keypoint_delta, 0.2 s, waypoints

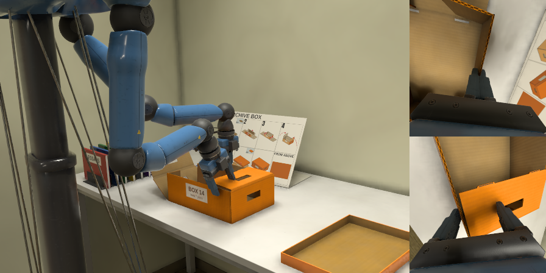R 40 497 1440, 28 92 28, 66 -39 64, 78. L 69 517 1705, 1 100 0, 72 -1 69, 4. Base. Camera 617, -1 22 98, 100 5 0

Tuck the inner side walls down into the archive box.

R516504491501499501495505495 L497522498493500496500500502 B500500500
